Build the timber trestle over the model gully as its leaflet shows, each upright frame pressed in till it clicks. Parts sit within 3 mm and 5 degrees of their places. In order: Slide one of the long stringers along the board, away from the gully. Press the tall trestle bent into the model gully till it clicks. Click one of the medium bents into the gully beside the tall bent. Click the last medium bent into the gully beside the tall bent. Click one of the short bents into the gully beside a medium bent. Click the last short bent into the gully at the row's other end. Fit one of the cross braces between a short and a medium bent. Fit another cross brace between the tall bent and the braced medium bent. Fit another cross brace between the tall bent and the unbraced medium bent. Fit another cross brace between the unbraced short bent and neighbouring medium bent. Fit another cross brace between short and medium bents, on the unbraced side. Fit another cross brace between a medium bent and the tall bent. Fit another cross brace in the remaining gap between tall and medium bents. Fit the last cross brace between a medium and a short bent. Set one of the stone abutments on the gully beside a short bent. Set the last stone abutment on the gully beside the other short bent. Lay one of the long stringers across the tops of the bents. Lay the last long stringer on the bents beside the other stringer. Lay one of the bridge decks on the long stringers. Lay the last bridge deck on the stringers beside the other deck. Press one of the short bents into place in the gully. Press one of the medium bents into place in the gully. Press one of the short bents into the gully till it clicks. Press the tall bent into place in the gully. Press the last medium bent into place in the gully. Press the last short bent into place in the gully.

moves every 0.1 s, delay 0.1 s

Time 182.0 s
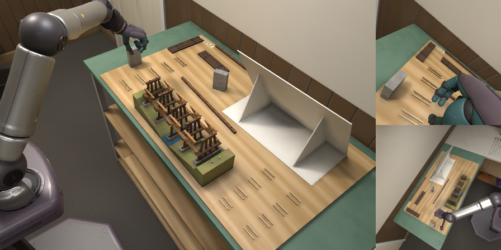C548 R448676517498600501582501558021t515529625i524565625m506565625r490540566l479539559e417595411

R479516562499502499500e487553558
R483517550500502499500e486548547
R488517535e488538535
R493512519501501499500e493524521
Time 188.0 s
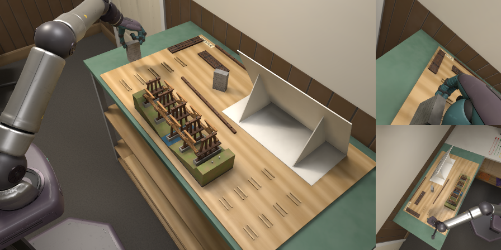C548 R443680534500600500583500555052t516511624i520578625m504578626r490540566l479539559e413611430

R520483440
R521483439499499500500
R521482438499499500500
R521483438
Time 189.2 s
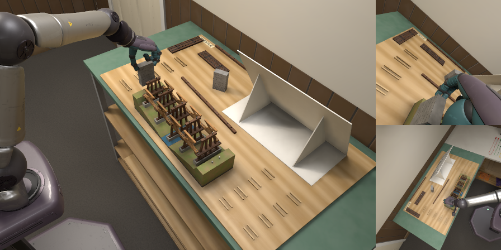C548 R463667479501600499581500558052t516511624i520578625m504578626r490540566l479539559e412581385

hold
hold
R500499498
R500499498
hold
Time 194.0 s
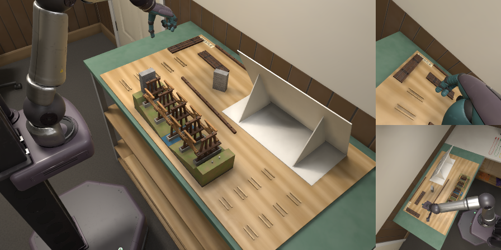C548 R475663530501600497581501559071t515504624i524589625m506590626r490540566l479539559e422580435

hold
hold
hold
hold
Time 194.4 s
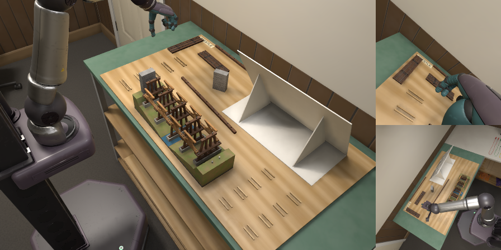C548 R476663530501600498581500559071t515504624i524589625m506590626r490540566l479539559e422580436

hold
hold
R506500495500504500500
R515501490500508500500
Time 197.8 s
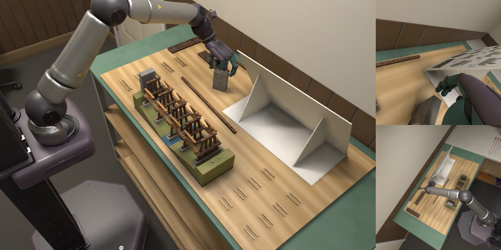C548 R533688497500600500588500453071t515504624i524589625m506590626r490540566l479539559e447601454

hold
R499502499
hold
R500500499
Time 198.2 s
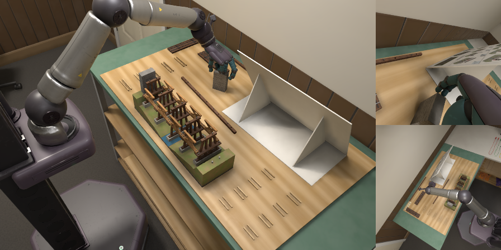C548 R533691497500600500588500453071t515504624i524589625m506590626r490540566l479539559e447602454

hold
hold
Rt501509500i497494500m498494500
hold
Ri498493500m499494500
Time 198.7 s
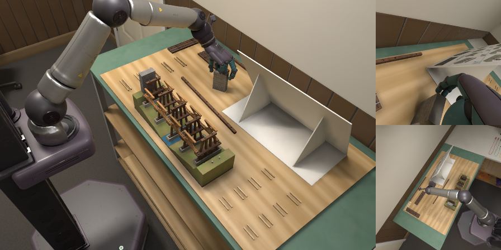C548 R533691497500600500588500453063t516508624i522586625m505587626r490540566l479539559e447602454

Ri500494500m500495500
Ri500495500m500495500
Ri500494500m500495500
Rt500503500i500494499m500495499
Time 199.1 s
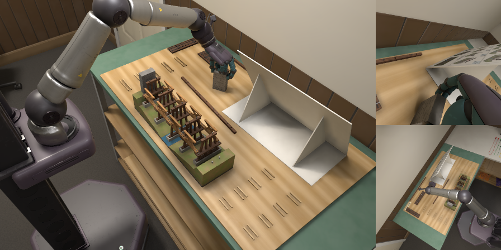C548 R534691497500600500588500453054t516511624i521580626m504581626r490540566l479539559e447602454

Rt500505501i500493500m500494499
Rt500507501m500494499
Rt500510500i500495500
Rt500512499i500496499
Rt500511499i500498499
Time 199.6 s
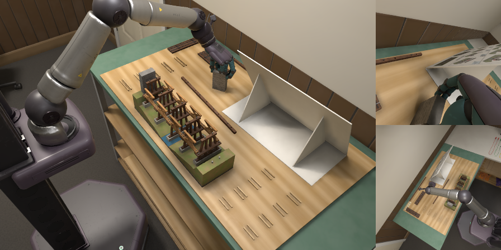C548 R534691497500600500588500453052t516510625i521577626m504577625r490540566l479539559e447602454

hold
hold
R499491499e501498497
R500482499e499496495
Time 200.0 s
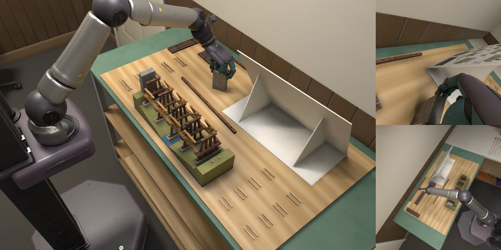C548 R533691497500600500588500453052t516512625i521579625m504578626r490540566l479539559e447602454

R500474499e497494494
R500473499500501499500e496494495
R500480499
hold
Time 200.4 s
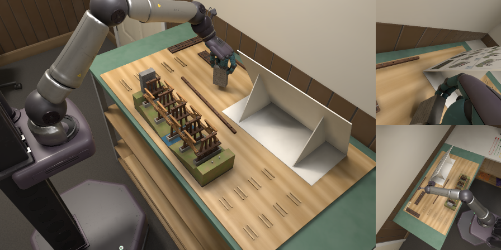C548 R533684498500600500588500453052t516512625i521579625m504578626r490540566l479539559e447600452

hold
hold
hold
R497488494
R494478487500498500500
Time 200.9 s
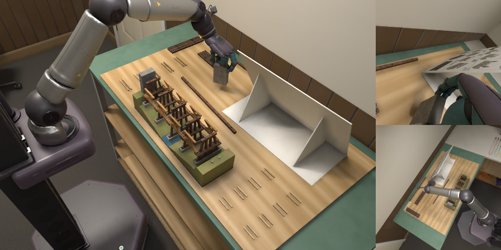C548 R534682497500600500588500452052t516512625i521579625m504578626r490540566l479539559e446599452

R487468473500492500500
R481465459500486501500
R476466447500482501500
R473468441500481501500
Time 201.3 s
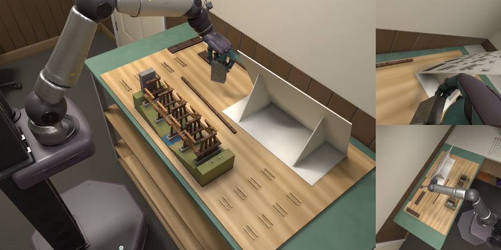C548 R529673489500600500592500461052t516512625i521579625m504578626r490540566l479539559e441592445

R472470439499480500500
R472471438499480500500
R475471436499480501500
R478472435500480501500
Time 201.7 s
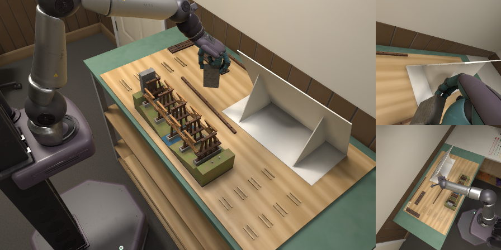C548 R521664469500600499598500482052t516512625i521579625m504578626r490540566l479539559e425580429

R482473434500480501500
R486474433500480500500
R491475432499481500500
R496476430499482500500
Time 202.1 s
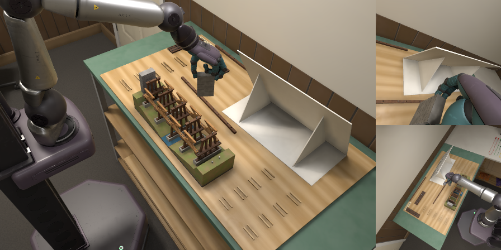C548 R515655448499600499600501504052t516512625i521579625m504578626r490540566l479539559e409575419

R501477430500482500500
R506478430500482501500
R510479430500482501500
R512482430500483500500
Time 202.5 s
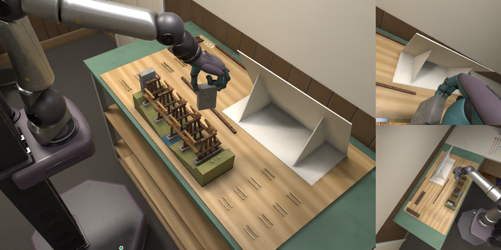C548 R515648425498600498597502524052t516512625i521579625m504578626r490540566l479539559e404574416

R513489431500482500500e524507471
R513498434500481500500
R511511444500483500500
R508522457500486500500
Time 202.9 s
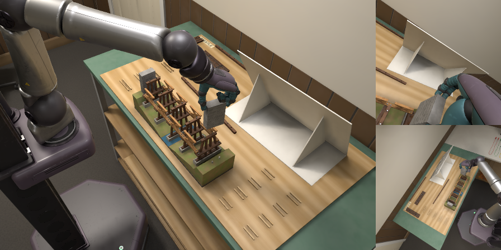C548 R519645403498600498590503543052t516512625i521579625m504578626r490540566l479539559e411576408

R505531472500489500500
R503537483500492500500
R501540491500494500500
R500541496500495500500
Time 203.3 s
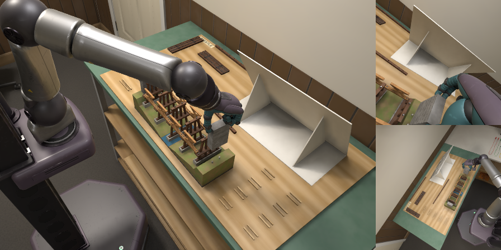C548 R522655394498600498584503554052t516512625i521579625m504578626r490540566l479539559e418580399

R499537498499496500500
R499530500499496500500
R499519500
R499509500500499500500
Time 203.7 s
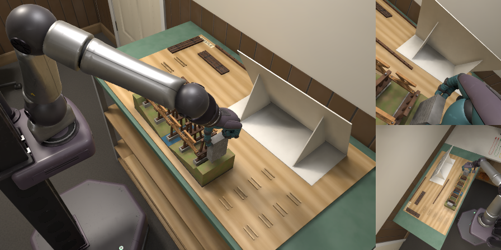C548 R522667393498600497582503558052t516512625i521579625m504578626r490540566l479539559e422582395

hold
hold
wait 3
R498498501
hold
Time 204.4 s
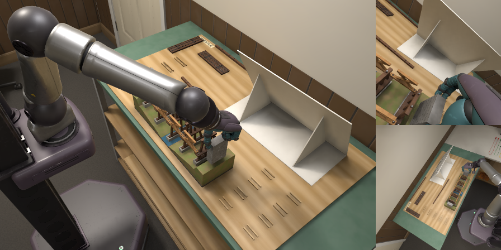C548 R522669393498600497581503558052t516512625i521579625m504578626r490540566l479539559e423583394

hold
R499499501
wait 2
R499501500
R499503500500500499500
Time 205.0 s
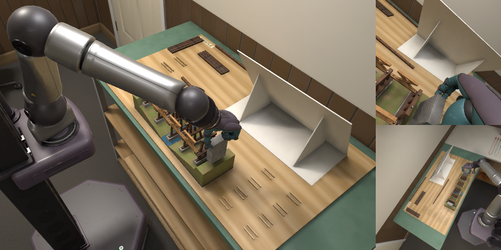C548 R521669393498600497581503558052t516512625i521579625m504578626r490540566l479539559e423583394

R498505500
R499505500
R499505500
R499505500
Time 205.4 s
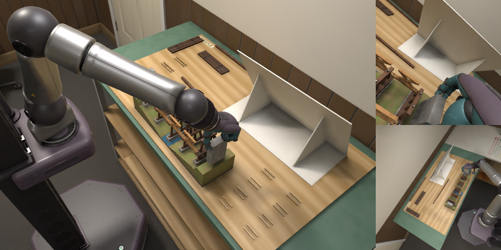C548 R521670393499600497581503558052t516512625i521579625m504578626r490540566l479539559e423583394

R499506501
R499507501
hold
hold
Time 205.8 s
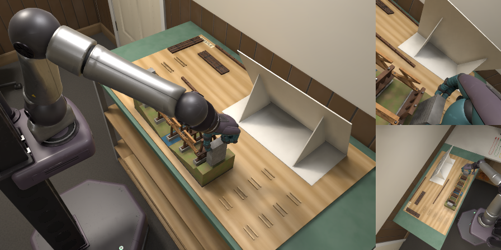C548 R521673394499600497581503558052t516512625i521579625m504578626r490540566l479539559e423583393

R499500500
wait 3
Rt499501500i500499500m500499500
Rm500499500
Rt500499500i500501500m500501500
R499499500t500497500i500503500m500503500
R499493500t500495500i500505500m500505500
R499487500t500492500i501509500m501510500
R499482500t499496499
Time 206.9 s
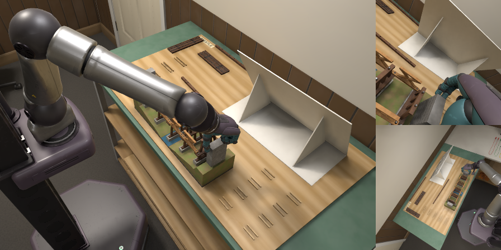C548 R521673394499600497581503558059t516508625i521582625m504582626r490540566l479539559e424583393

R499482500i502504500m502505499
R499487500
Ri501501500m501500500
hold
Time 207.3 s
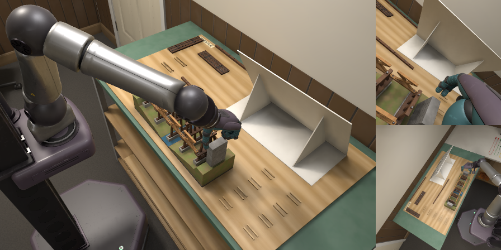C548 R521668393499600497581503558070t515504624i523589625m506590625r490540566l479539559e422582394

hold
hold
R499497500
R499491500e499492499
R499482500e499483499
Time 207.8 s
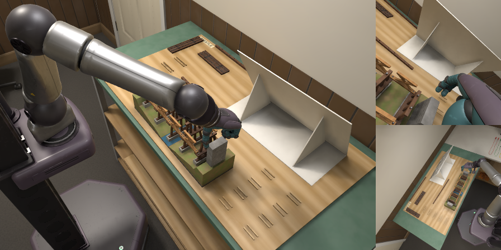C548 R521667393499600497581503558071t515504624i523590625m506590625r490540566l479539559e422582395

R499473500e499475500
R499468500e499472501
R499468500e499471501
R499468500e499471501
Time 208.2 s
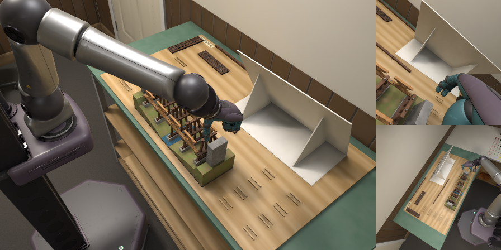C548 R521658393499600497581503558071t515504624i523590625m506590625r490540566l479539559e422576395

R499470500e499471500
R499471500e500472500
R499475500e501473499
R499483500e502477498
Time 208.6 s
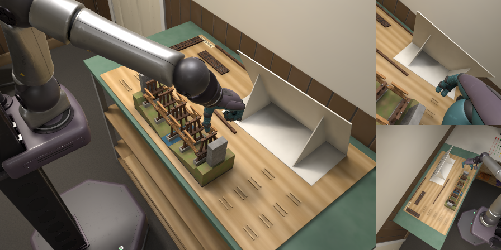C548 R521649393499600497581503558071t515504624i523590625m506590625r490540566l479539559e421566395

Re501486498
hold
hold
hold
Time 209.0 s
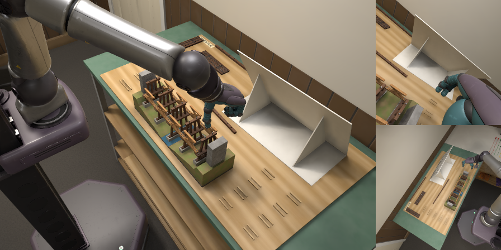C548 R521646393499600497581503558071t515504624i523590625m506590625r490540566l479539559e422561394

hold
Rt500498501i499503501m500493498
Rt500493501i496508501m499473489
Rt500488500i494512499m499461471
Rt500487498i493511497m500466460
Rm501482467
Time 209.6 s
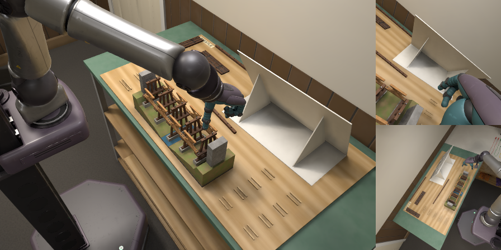C548 R521646393499600497581503558069t515494625i518601625m505554603r490540566l479539559e422561394

hold
Rm501498493
Rm500500495
hold
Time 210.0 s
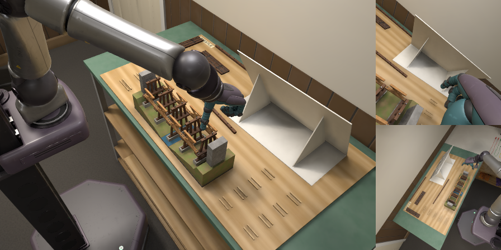C548 R521646393499600497581503558071t515488623i515605623m506543578r490540566l479539559e422561394

hold
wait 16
R501490507t500508502i500492502
R503482516t500516500i500481496
R509478534t500516498
